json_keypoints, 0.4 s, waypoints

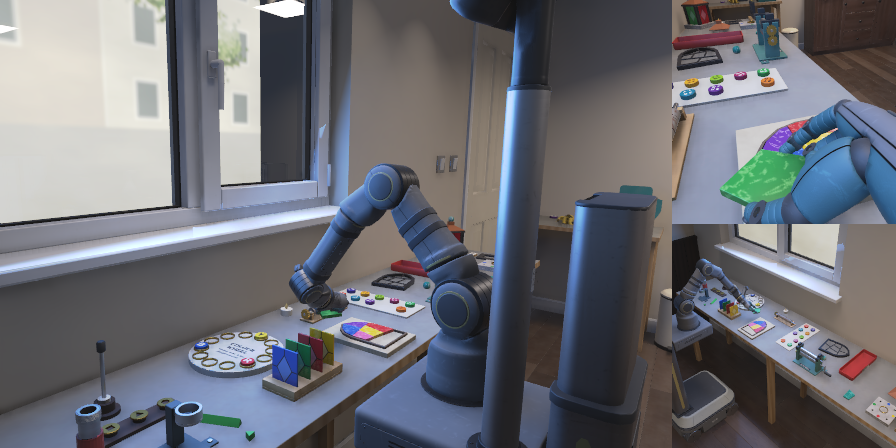R 497 -169 85, 61 -41 -68, -57 -82 -1, 30, tips 13 10 104, 12 69 105, 6 37 53. Base. Camera -242 812 524, 59 -79 -16, -80 -60 2
{"arm": {"points": [423.9, -119.5, 166.7, 511.1, -148.5, 85.5, 482.6, -189.8, 85.1], "thumb": [12.9, 10.3, 104.4], "index": [12.3, 68.8, 105.2], "middle": [5.6, 37.4, 53.2]}, "base": [0.0, 0.0, 0.000]}

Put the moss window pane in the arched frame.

{"arm": {"points": [395.1, -111.9, 163.6, 440.8, -188.4, 81.4, 407.9, -200.0, 81.3], "thumb": [13.9, 24.9, 102.5], "index": [13.6, 54.5, 103.4], "middle": [5.6, 37.5, 53.2]}, "base": [0.0, -0.1, 0.000]}
